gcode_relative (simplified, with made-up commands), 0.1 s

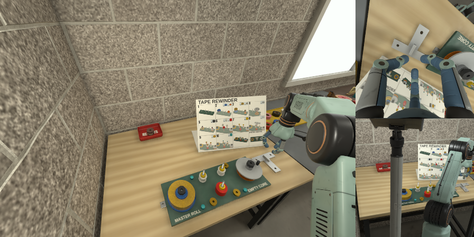R 516 -299 94, -2 1 -100, -26 97 1, 30, tips 0 -23 147, 20 11 146, -20 12 147. Base. Camera 65 204 619, 81 -5 -58, -6 -100 0

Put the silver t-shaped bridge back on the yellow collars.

G91 G1 X-0.2 Y0.1 Z-8.9 A0.1 B-0.1 C0.0 S29.7
